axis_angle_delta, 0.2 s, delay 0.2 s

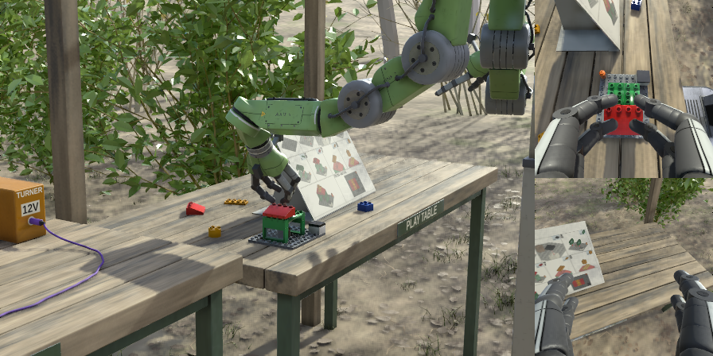R 355 -618 339, 77 -26 -58, -31 -95 1, 126, tips 18 -74 147, 18 74 147, -18 74 147, -18 -74 147. L 540 31 118, 0 -57 -82, -100 0 0, 19, tips 18 20 144, 18 -15 143, -18 -15 143, -18 15 143. Base. Camera -492 1719 585, 52 -83 -21, -84 -54 0

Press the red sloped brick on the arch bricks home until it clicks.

right position: 0.0 0.0 0.0; rotation: -0.19 -0.98 0.04 0.1; index: 0.0 0.0 0.0; middle: 0.0 0.0 0.0; ring: 0.0 0.0 0.0
left position: -0.1 0.0 -1.9; gripper: 3.6; thumb: 0.0 0.7 0.2; index: 0.0 -1.0 0.3; middle: 0.0 -1.1 0.3; ring: 0.0 1.0 0.3
